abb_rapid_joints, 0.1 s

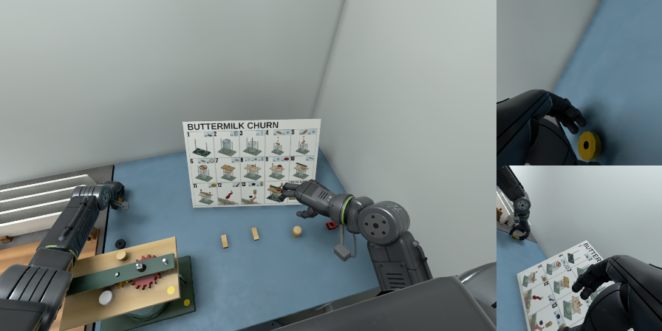R joints -27 12 15 141 54 -63 -36, 364 -189 237, 35 24 -91, 74 52 42, 42, tips 13 12 105, 20 67 106, 5 66 105, -8 34 55, -18 33 50. L joints 38 20 -31 38 24 -32 -6, 637 320 20, 4 24 -97, -98 18 0, 42, tips 13 -12 105, 20 -67 105, 5 -66 105, -8 -34 56, -18 -33 50. Torso joints 856. Base. Camera 126 -19 739, 60 -15 -79, -25 -97 0
T_ROB_R: MoveAbsJ [-26.8,12.0,15.2,140.6,53.8,-62.9,-35.5], vmax, fine, tool0;
T_ROB_R: g_MoveTo 41.6;
T_ROB_R: Set_thumb [12.5,12.3,104.7];
T_ROB_R: Set_index [20.0,66.6,105.6];
T_ROB_R: Set_middle [5.0,66.4,105.0];
T_ROB_R: Set_ring [-8.4,33.8,55.2];
T_ROB_R: Set_little [-17.7,33.3,49.6];
T_ROB_L: MoveAbsJ [37.8,19.9,-31.3,38.1,24.4,-31.6,-5.5], vmax, fine, tool0;
T_ROB_L: g_MoveTo 42.0;
T_ROB_L: Set_thumb [12.6,-11.9,104.6];
T_ROB_L: Set_index [20.0,-66.6,105.2];
T_ROB_L: Set_middle [5.2,-66.5,105.3];
T_ROB_L: Set_ring [-8.4,-33.9,55.9];
T_ROB_L: Set_little [-18.1,-33.1,50.4];
Set_torso [855.7];
Set_base [0.0,0.0,0.0];

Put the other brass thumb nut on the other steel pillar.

T_ROB_R: g_MoveTo 41.7;
T_ROB_R: Set_thumb [12.6,12.4,104.7];
T_ROB_R: Set_index [19.9,66.7,105.6];
T_ROB_R: Set_ring [-8.5,34.1,54.8];
T_ROB_R: Set_little [-18.3,33.4,49.0];
T_ROB_L: MoveAbsJ [38.6,18.9,-31.4,35.3,24.7,-29.8,-6.3], vmax, fine, tool0;
T_ROB_L: g_MoveTo 32.4;
T_ROB_L: Set_thumb [12.6,-16.6,104.6];
T_ROB_L: Set_index [20.0,-61.9,105.2];
T_ROB_L: Set_middle [5.3,-61.9,105.3];
T_ROB_L: Set_ring [-8.5,-33.1,55.3];
T_ROB_L: Set_little [-17.9,-33.1,50.5];
Set_base [0.0,-0.1,0.0];
